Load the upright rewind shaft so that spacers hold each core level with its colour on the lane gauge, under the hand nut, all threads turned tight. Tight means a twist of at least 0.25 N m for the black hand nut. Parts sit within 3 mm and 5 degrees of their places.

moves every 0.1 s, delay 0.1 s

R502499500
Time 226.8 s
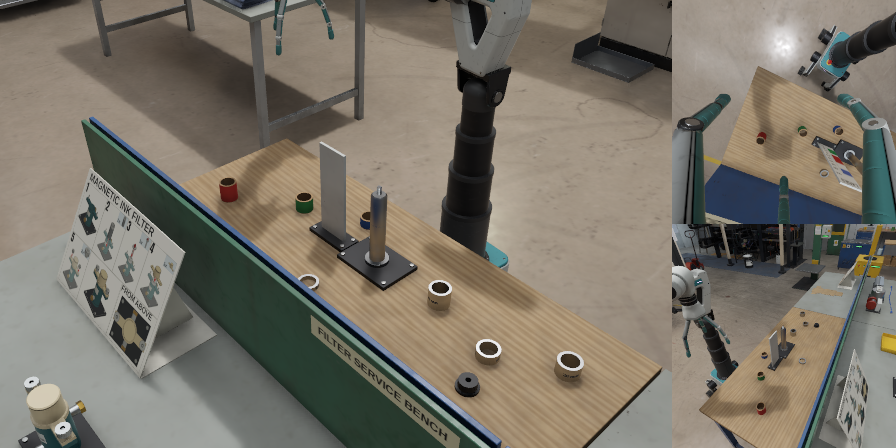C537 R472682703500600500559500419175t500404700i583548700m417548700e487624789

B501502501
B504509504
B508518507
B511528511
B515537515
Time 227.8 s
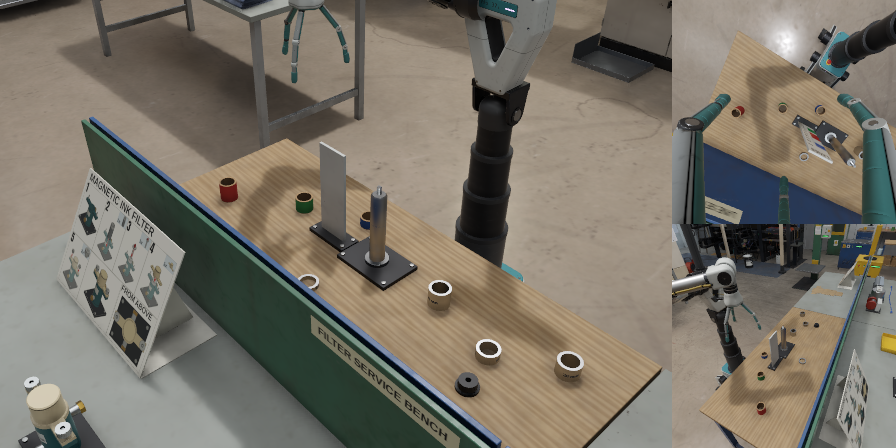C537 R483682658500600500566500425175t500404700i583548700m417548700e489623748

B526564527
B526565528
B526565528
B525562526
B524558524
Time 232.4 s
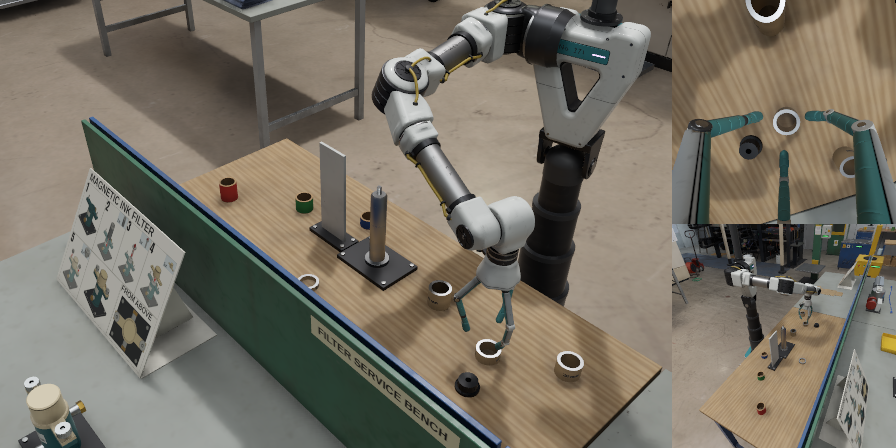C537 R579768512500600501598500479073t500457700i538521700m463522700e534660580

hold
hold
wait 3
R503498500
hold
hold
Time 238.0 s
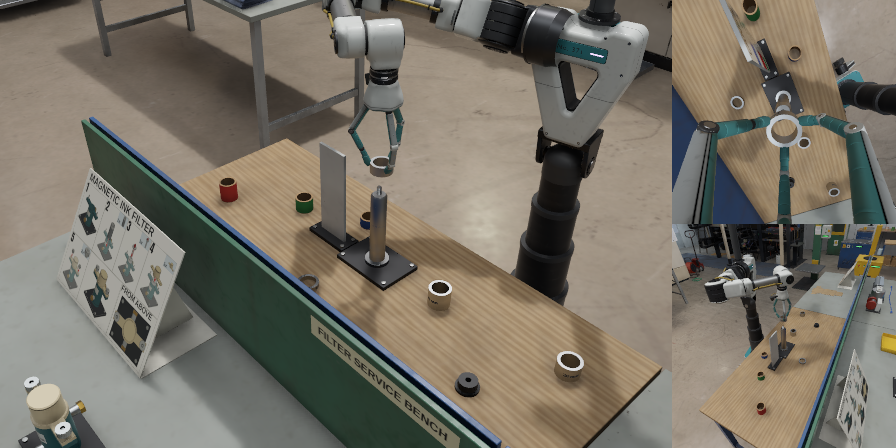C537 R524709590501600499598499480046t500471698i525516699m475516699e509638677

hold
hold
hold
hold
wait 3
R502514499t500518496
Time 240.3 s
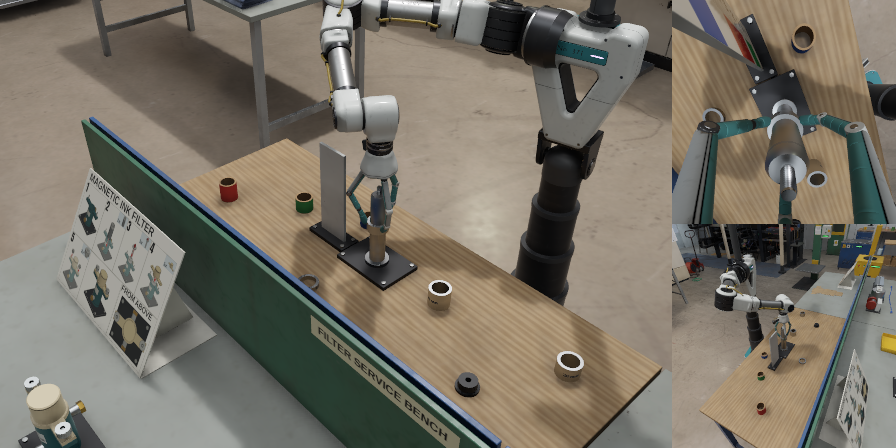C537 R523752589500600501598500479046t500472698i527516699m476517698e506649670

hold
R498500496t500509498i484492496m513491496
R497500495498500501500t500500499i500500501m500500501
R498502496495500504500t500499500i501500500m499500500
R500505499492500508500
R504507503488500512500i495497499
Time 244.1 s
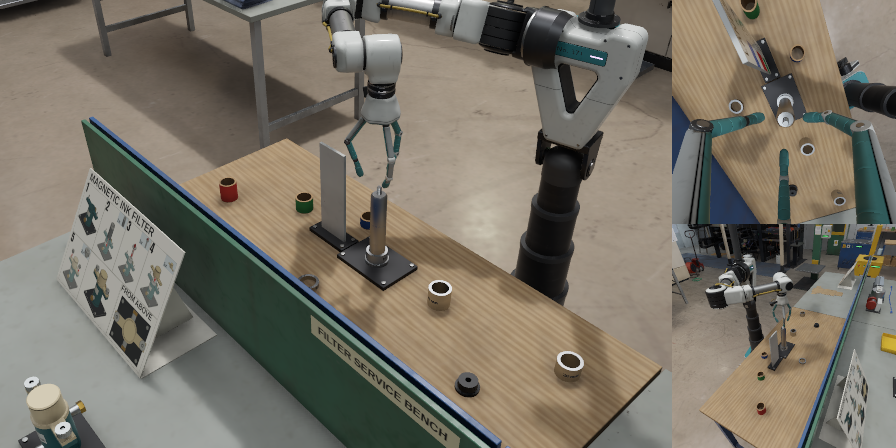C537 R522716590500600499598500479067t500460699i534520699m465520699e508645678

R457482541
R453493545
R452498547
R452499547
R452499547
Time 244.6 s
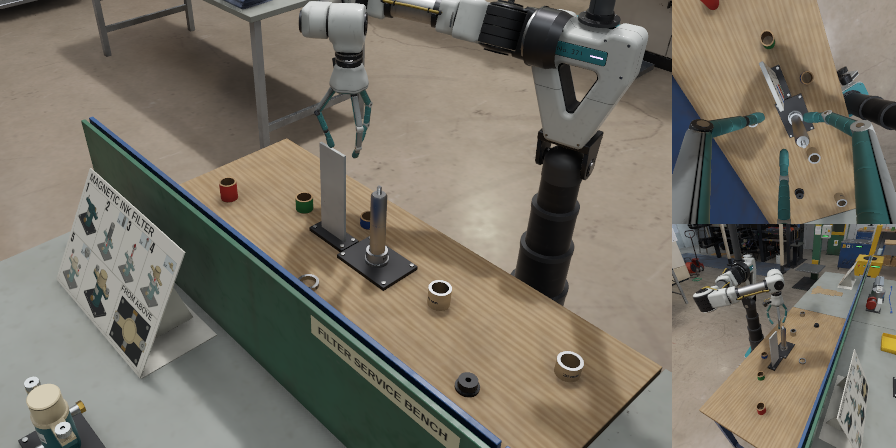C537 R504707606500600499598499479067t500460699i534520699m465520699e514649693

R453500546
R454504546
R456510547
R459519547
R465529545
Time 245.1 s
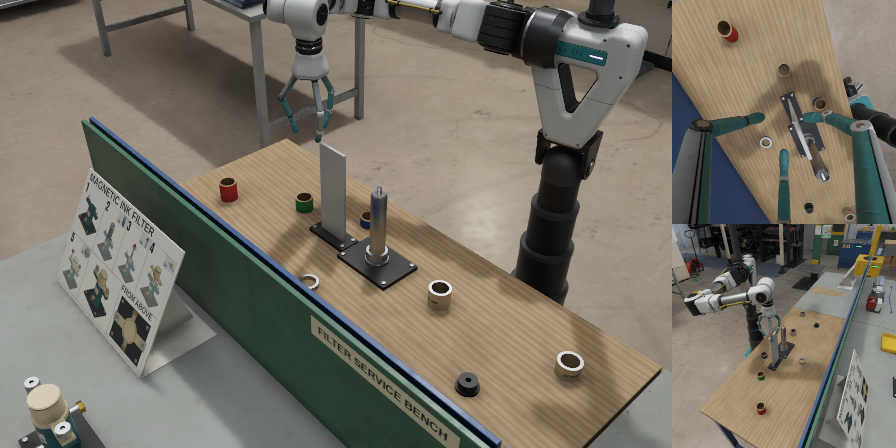C537 R483709626501600500598499479067t500460699i534520699m465520699e520655705

R473540541e516513518
R483550536e516514517
R492557529e515514516
R501560522
R508563517
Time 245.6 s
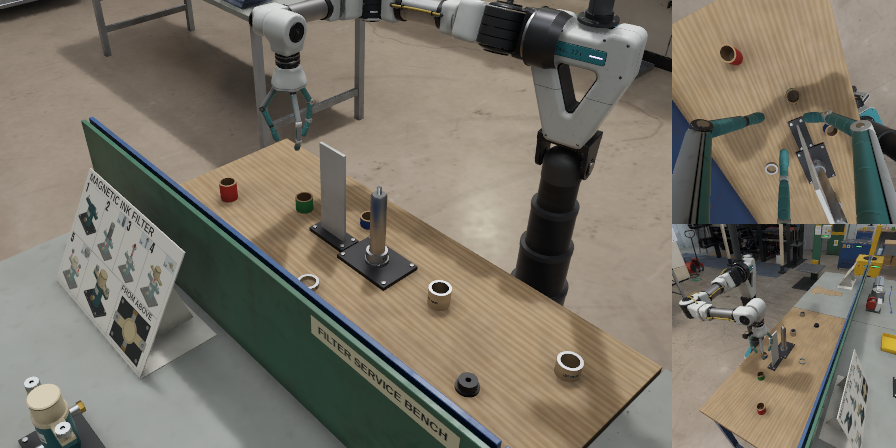C537 R471727643501600500598500479067t500460699i534520699m465520699e526660712

R513564514
R515564512
R515559510e505506504
R513550508
R510535505
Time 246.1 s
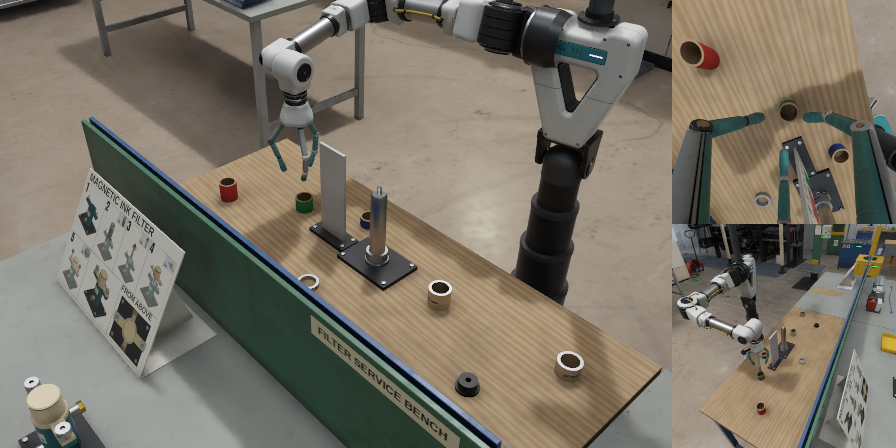C537 R475757649500600501598500479067t500460699i534520699m465520699e530663716

R506519503
hold
hold
hold
hold
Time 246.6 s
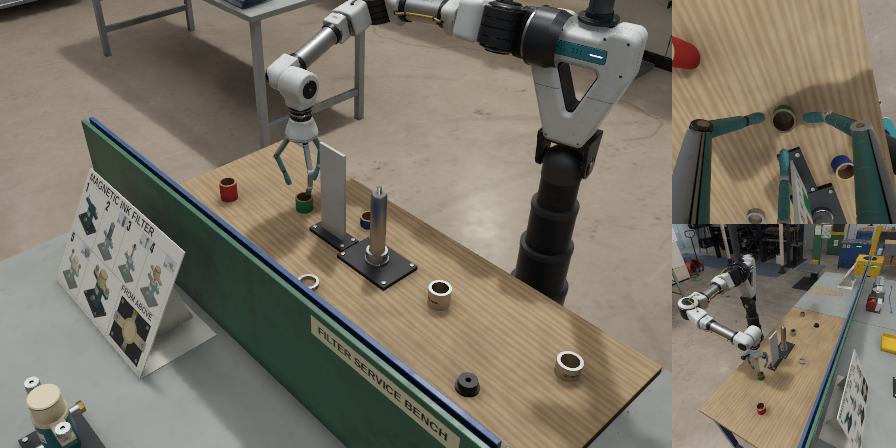C537 R476764651500600500598500479067t500460699i534520699m465520699e530663717

hold
hold
R502497499
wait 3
R501512499
R500524499
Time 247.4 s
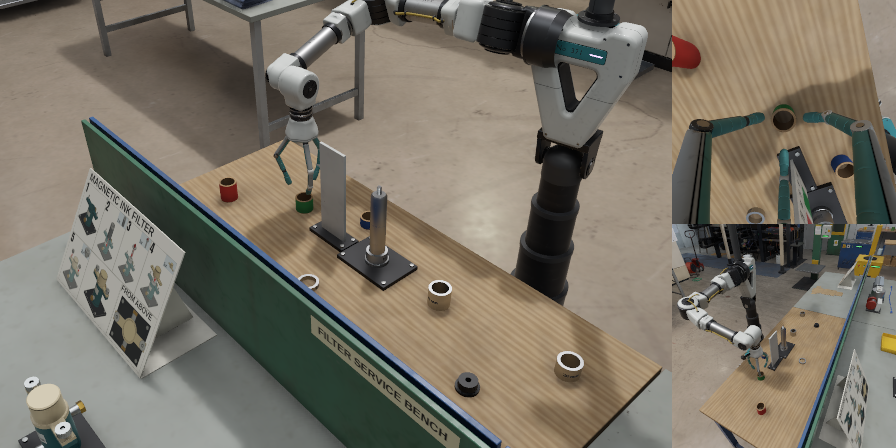C537 R476764650500600500598500479067t500460699i534520699m465520699e530663716

R500532499e485492486
R500530500e486492486
R502520500
R502509500
hold
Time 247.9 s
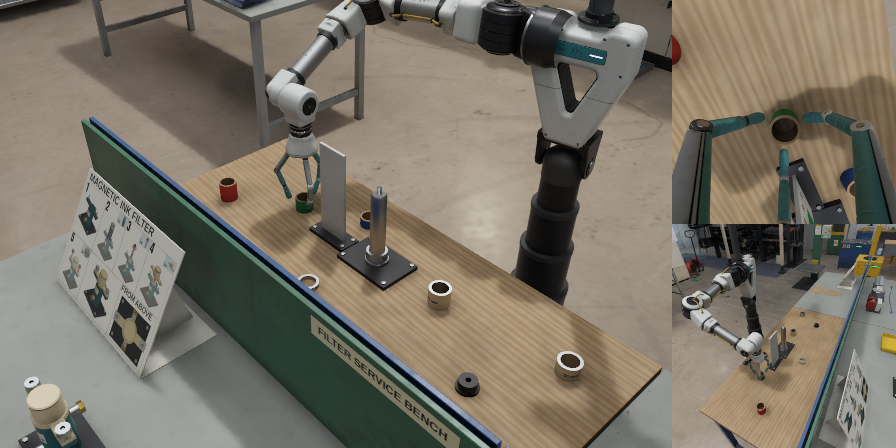C537 R476775650500600500598500479067t500460699i534520699m465520699e526660712

hold
Rt500502500i498499500m502499500
Rt500508500i493496500m507496500
Rt500512500i490494500m510494500
Rt500501500i499499500m501499500
Rt500511498i486492497m514492497
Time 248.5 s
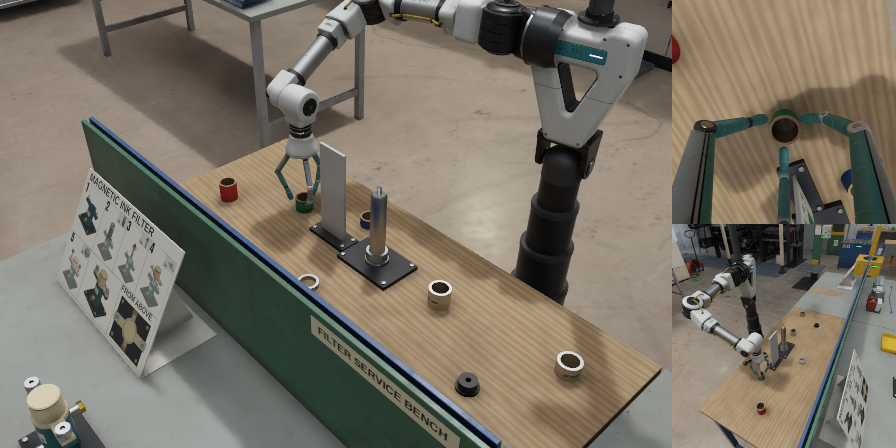C537 R476776650500600500598500479053t500467699i528516699m471517699e525660712

Rt500502500i499499500m502499500
Rt500504501i497499501m503498501
Rt500510498i486492497m514491496
Rt500526491i466481487m534480486
Rt500536486i456475479m545474478
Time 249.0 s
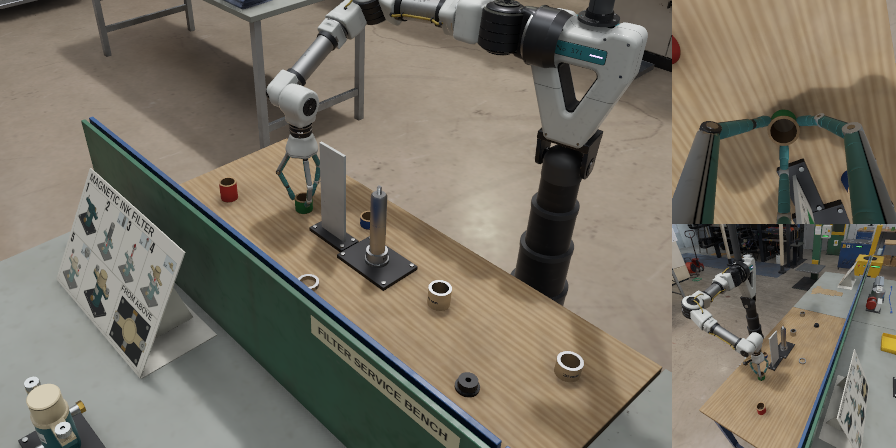C537 R476776650500600500598500479043t500471699i524514699m476514699e525660712

R502496500t500529490i463478483m538478483
R504482501t500525492i466479485m534478485
R507466504t500523493i467480486m533478486
R514451510t500523493i468481486m532479486
R522445515t500522493m531479487
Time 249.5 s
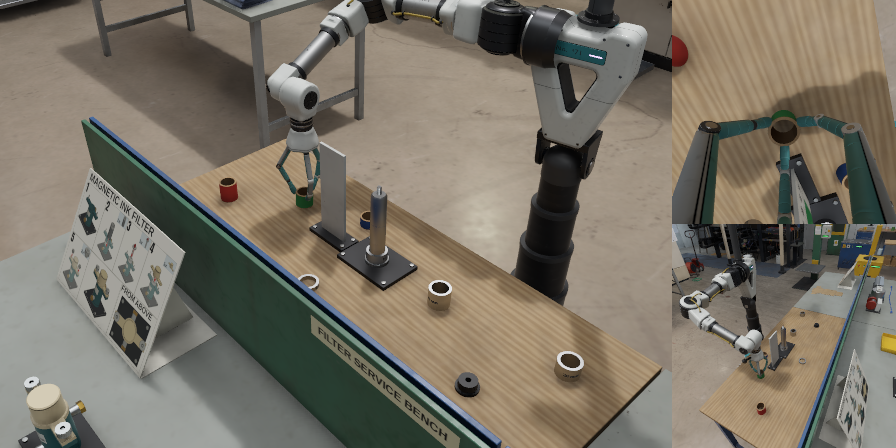C537 R477769651500600500598500479041t500473698i523514699m477515699e528660714

R530444520i469481487m531480487
R536446521m532480487e540506532
R540448517t500526492i466480485m536479484e538505528
R541448510t500527491i464479484m537478483e533506522
R541448498e522503514
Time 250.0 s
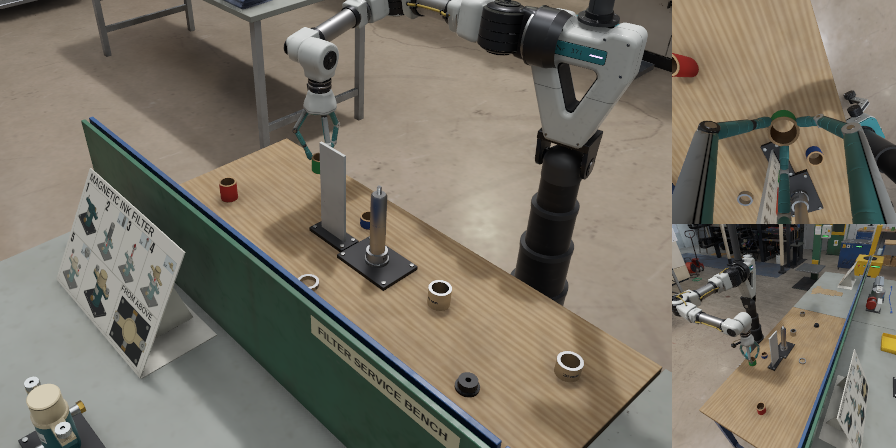C537 R490746658499600500598501479041t500473698i522514698m476514699e543662728

R540449486t500527492
R537454472
R532458460
R527465450
R523470444e459493471
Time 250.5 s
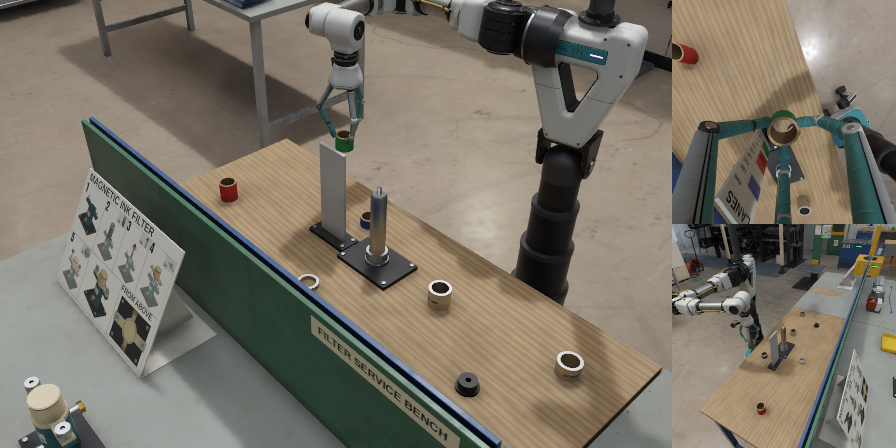C537 R506726650499600500598501479041t500473698i522514698m476514699e546661730

R520474441e455493464
R517476439
R516477438
R517478438
R517478438t500526492i465480484m536478484
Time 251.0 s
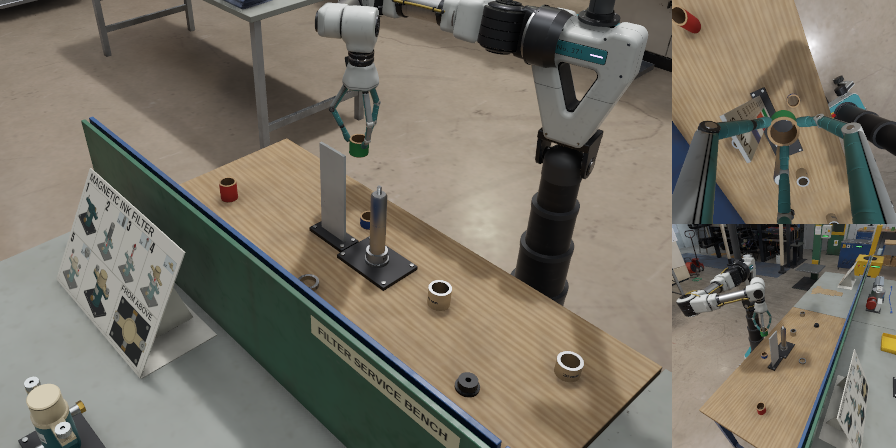C537 R514716625499600500598501479041t500473698i522514698m476514699e527657713

R517478438
R517478438
R517479440
R515481448i464479484m537477483
R513485458
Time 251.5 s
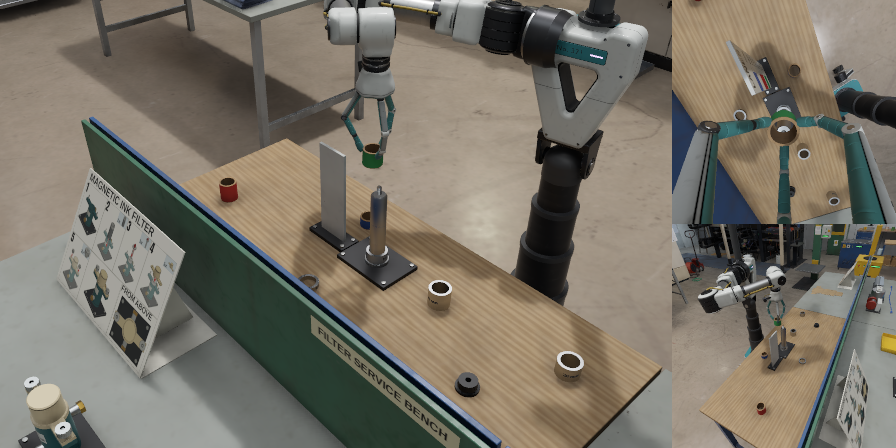C537 R521707598500600501598500479041t500473698i522514698m476514699e511650687

R509490474
hold
hold
hold
hold
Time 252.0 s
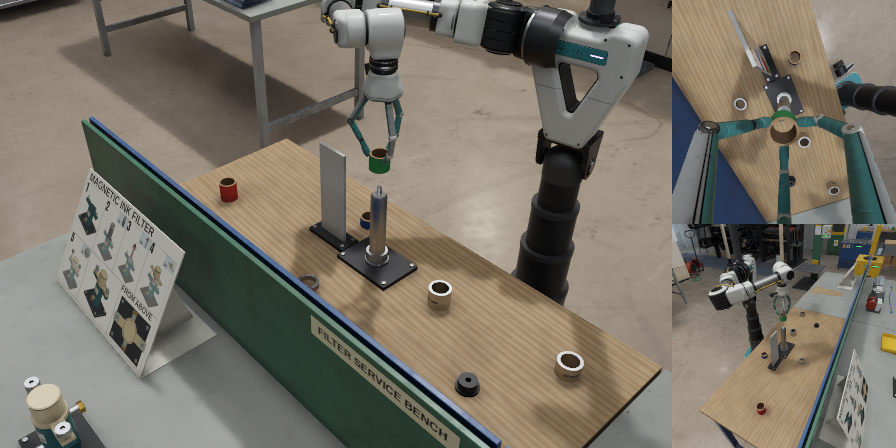C537 R523704590500600500598500479041t500473698i522514698m476514699e507647675

hold
hold
R502499501
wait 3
R502516500e502502506
R502532500
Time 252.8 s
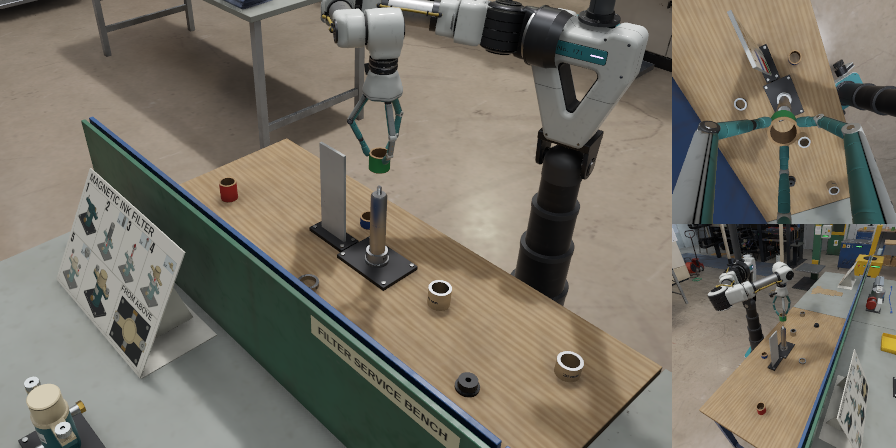C537 R523704590500600500598500479041t500473698i522514698m476514699e507647675

R502545501
R502546501
R502540500
R502534500
R502536500
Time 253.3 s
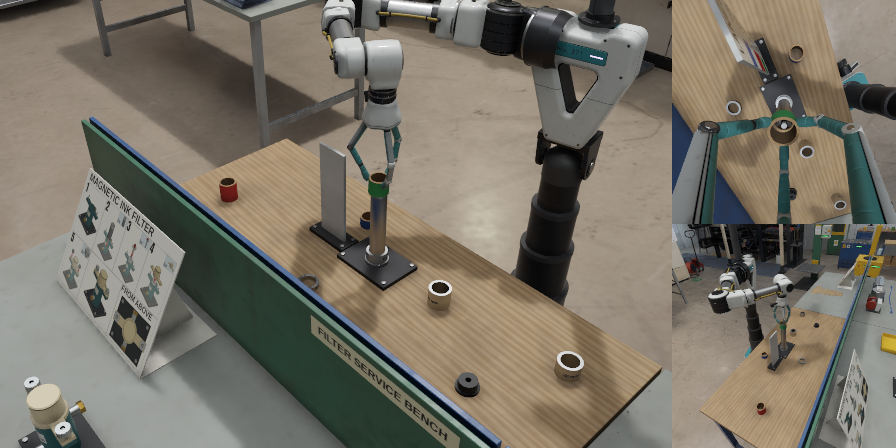C537 R523722590500600500598500479041t500473698i522514698m476514699e507651676

R502544500
R501552500
R500555499e499512499
R499550497
R498542496i463478483m538477483
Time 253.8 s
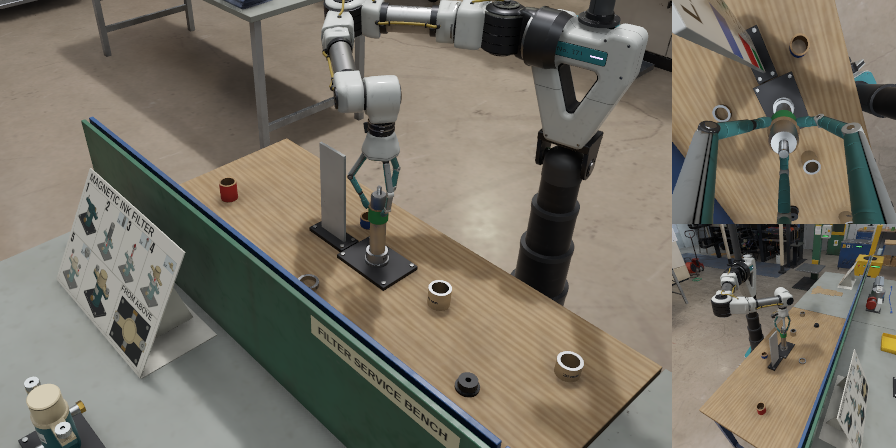C537 R524743590500600500598500479041t500473698i522514698m476514699e507656676

R499526496
hold
R499503497i460479482m536475483
hold
hold
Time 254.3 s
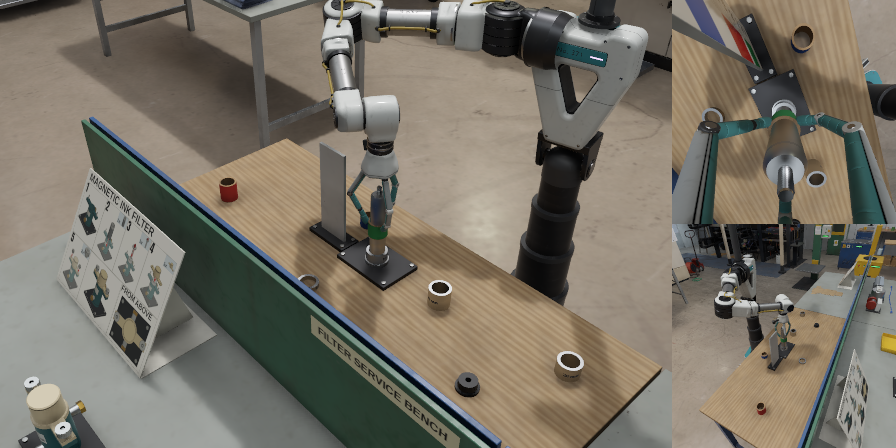C537 R523752590500600501598500479041t500473698i525513698m479515698e506659673

R498499496t500520495i468485488m527480489
R497501495498500501500t500507498i489495497m510493497
R497504496495500504500t500499500i500500501m499500500
R499508498492500508500i499499500m499500500
R502512501488500511500
R505515503486500513500t500501500
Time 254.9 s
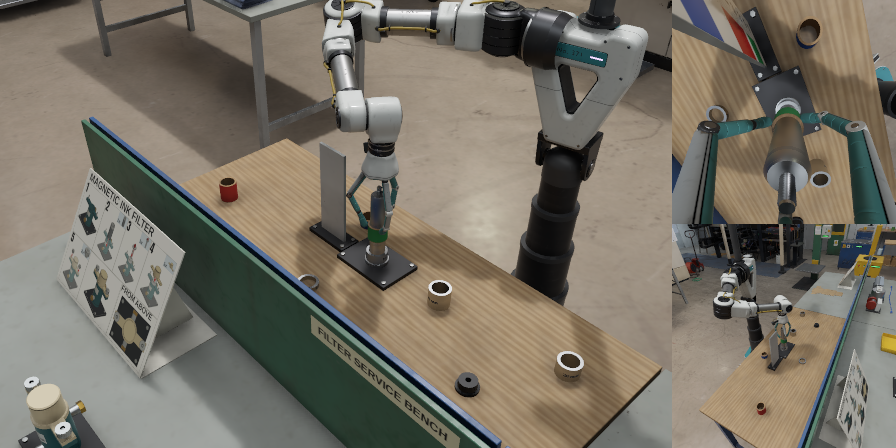C537 R522754588496600495598503479047t500473698i531516700m478516698e506659675

R506516504485500514500i493496499
R505515503485500514500i492496499
R504514502489500510500i490495498
R503512501493500506500i489495498
R502508500i488494498
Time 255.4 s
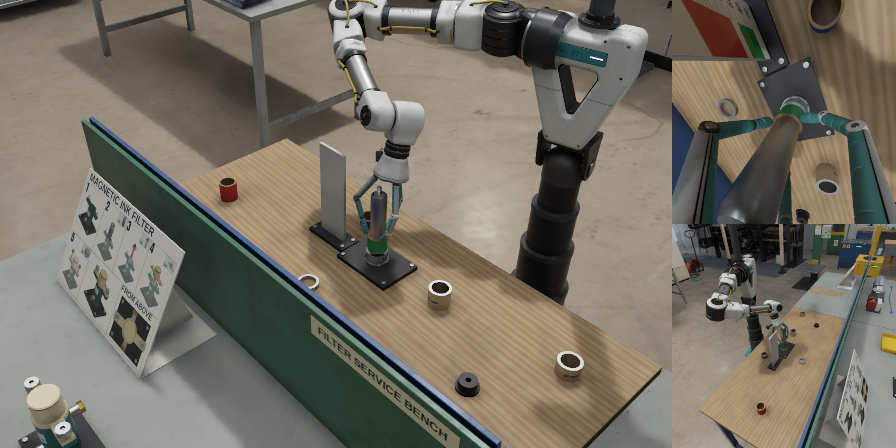C537 R523761589479595476596516478045t500474698i530515699m478516698e510662685

hold
Ri488494498
hold
Ri488494498
Ri488494498
R500499499t500494500i493498499m494503500
R503499502t500487501i500503500m487505501
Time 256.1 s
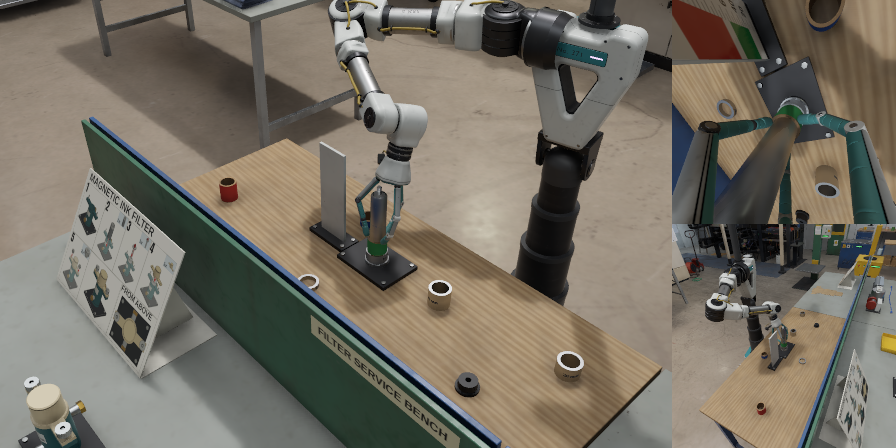C537 R524763590478594475596516477044t500473698i527514699m478516698e510662685

R503489503501500499500t500486501i503505500m487505501
R502472501505500496500t500490502i505506501m491503501
R500452498510500492500i508505501e498484499
R498438496513500489500i507503501m498500500
R497431494514500486500i505502500m499500500
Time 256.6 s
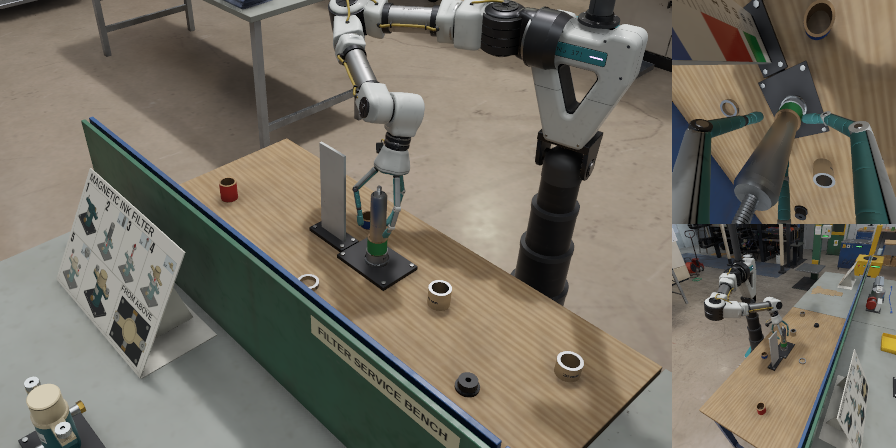C537 R524753590483597481597513478070t500457700i533520699m464521699e510660685

R497429494515500485500
R492432497513500488500
R484441502509499492500
R471464506
R458495508
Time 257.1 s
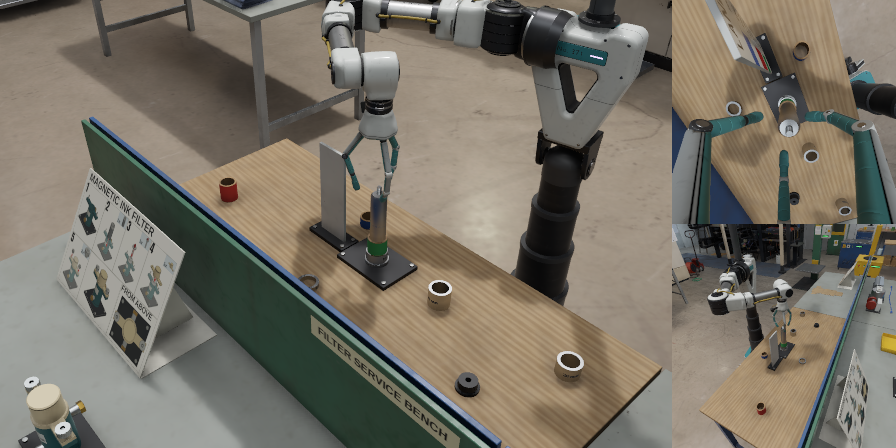C537 R520726590500600499598500480072t500457700i537522699m463521699e507653678

R450522505
R449539498
R453547490e496509489
R458551483e493509478
R463552477
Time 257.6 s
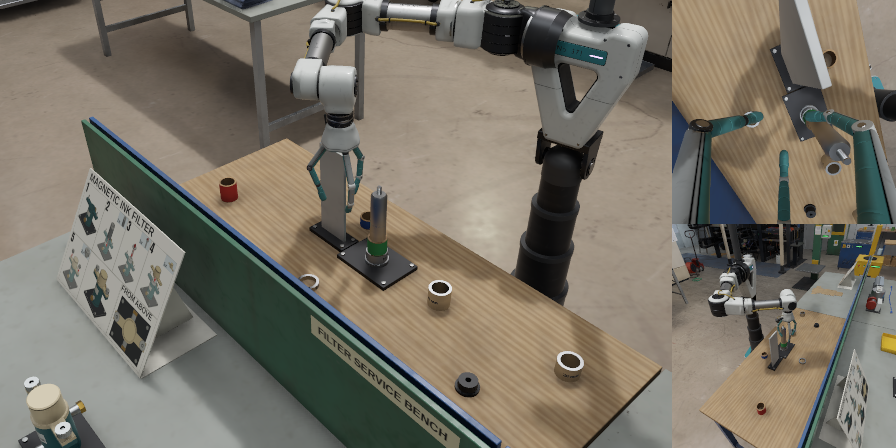C537 R500737589501600500598499480072t500457700i537522699m463521699e507655678

R467553473
R470553470
R472554468
R476550470
R480543474
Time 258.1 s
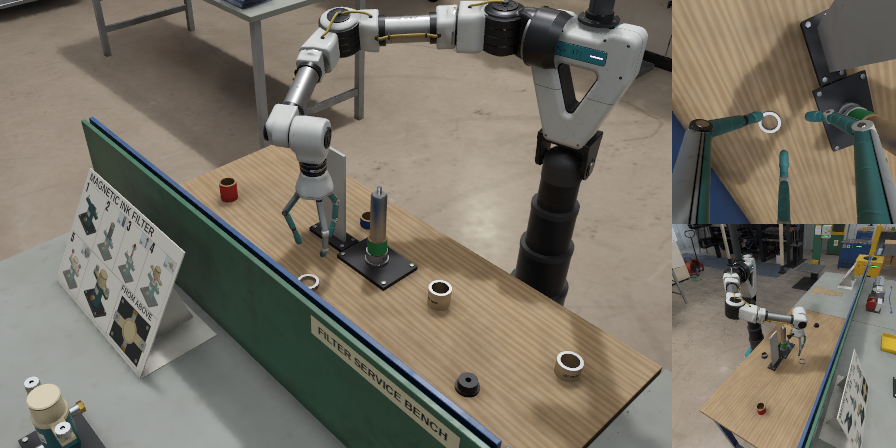C537 R484763576501600501598499480072t500457700i537522699m463521699e504664658

R486530481
hold
R499505496
hold
hold
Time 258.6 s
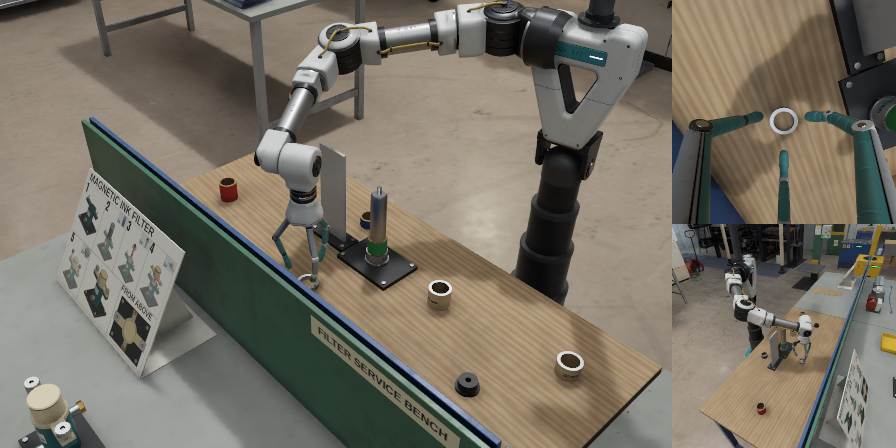C537 R481771571501600500598500480072t500457700i537522699m463521699e504668652

hold
R501511499
R502523499
R502531499500501500500
R502529499
R502518499
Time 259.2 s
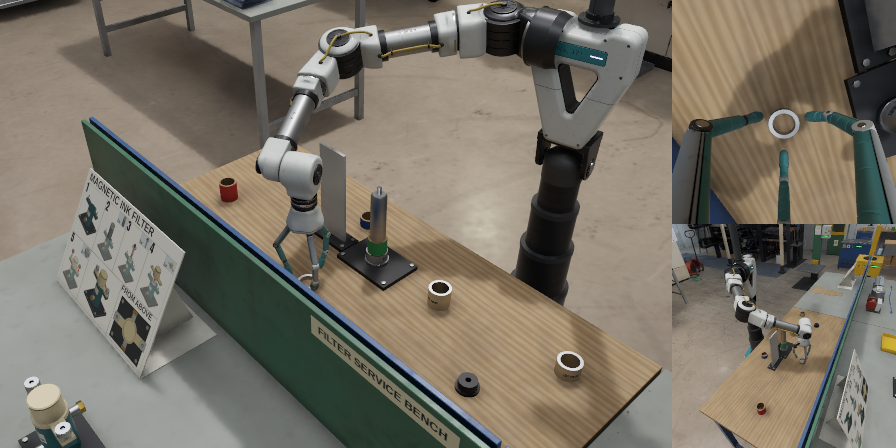C537 R481779570501600500598500480072t500457700i537522699m463521699e504672649

R502508500
hold
hold
hold
Rt500503500i498498500m502499500
Rt500509500i493496500m507496500
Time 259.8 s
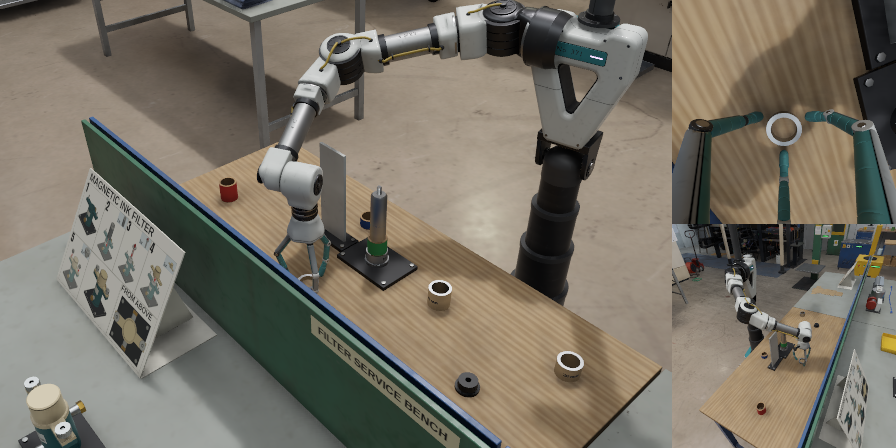C537 R481782570500600500598500479072t500457700i537522699m463521699e505673649

Rt500512500i490494500m510494500
Rt500504499i495497499m505497499
Rt500517495i478487494m522488494
Rt500531490i462478486m537479486
R501495500t500541486i452472478m548472478
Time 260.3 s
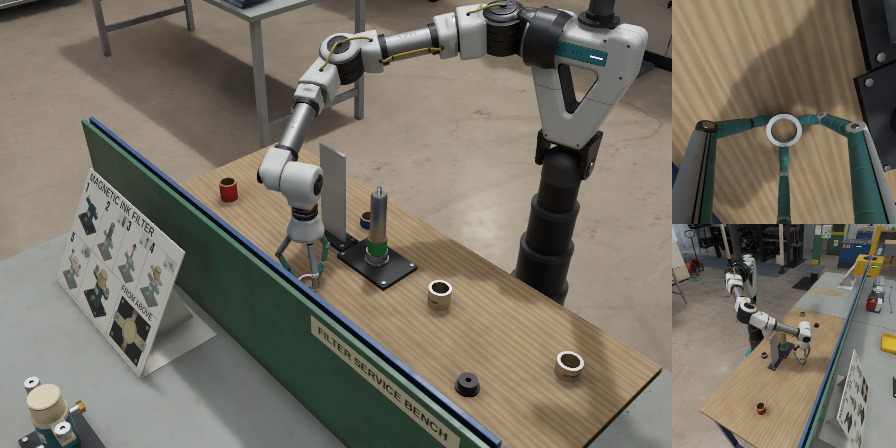C537 R481782570500600500598500479048t500470698i527515698m474516698e505673649

R502480500t500539486i452472477m547472477e499490505
R504462501t500536487i454473479m545472479e497480508
R508444503t500533489i457475481m541474481e497475516
R512435505t500531490i459476483m539474483e498474520
R517432507i460477483m538475483
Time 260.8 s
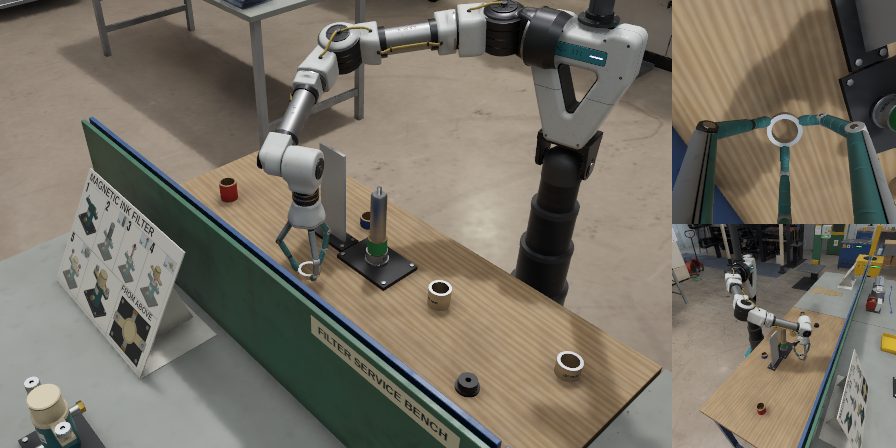C537 R482770571500600500598500479047t500471698i526515698m475516698e504667651

R523433509t500530491i460477484m538476484
R529435512
R534437514
R539441516
R542444517t500529491i461478484m537476484
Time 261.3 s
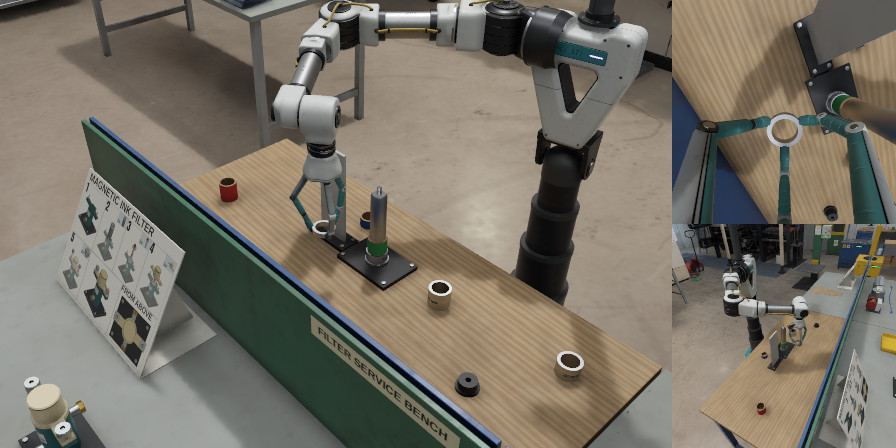C537 R492742576500600499598500479047t500471698i526516698m475516698e504657662

R546447519t500528492
R548449520m537477485
R551453521m537476484e506486520
R551456521
R547462519
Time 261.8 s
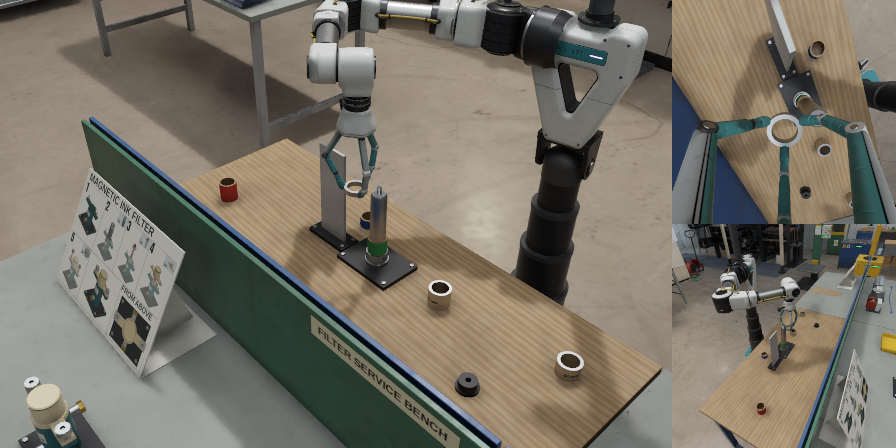C537 R514719585499600499598500479047t500471698i526516698m474515698e506650674

R539470516
R525481510
hold
hold
hold
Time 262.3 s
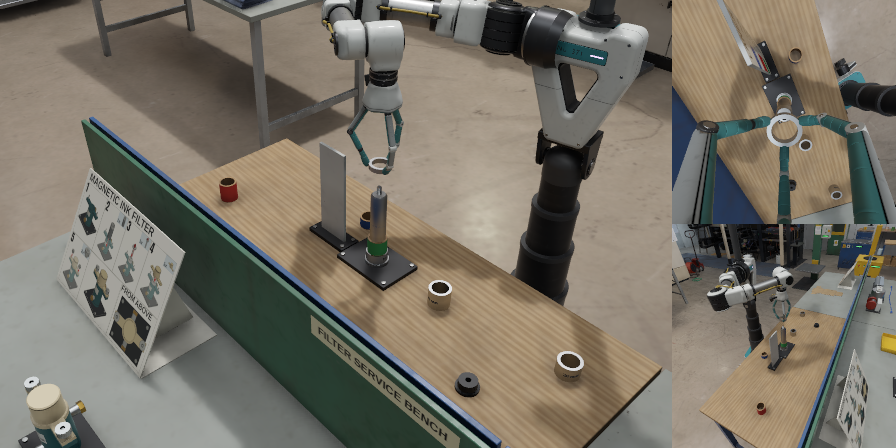C537 R524711590500600500598500479047t500471698i526516698m474515698e507648676

hold
hold
R501514500m537477485
R501530500
R501543500
R501546500
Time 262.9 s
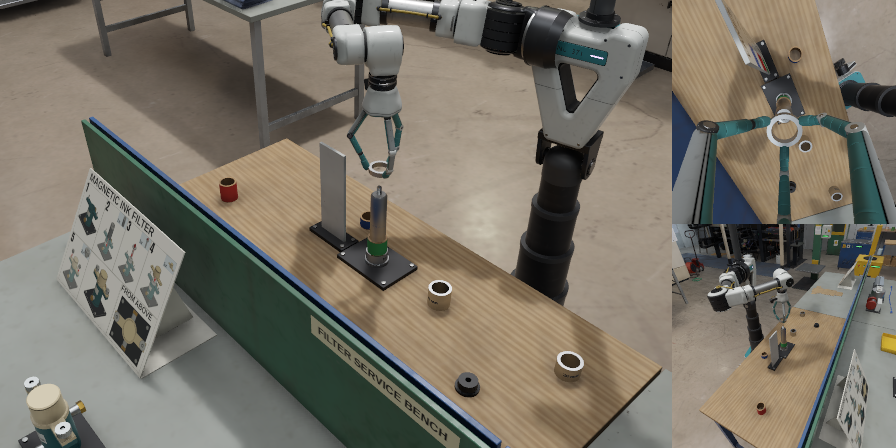C537 R523717590500600500598500479047t500471698i526516698m474516698e507650676

R501539500
R501532500
R501533500
R501539500e500508501
R501547500
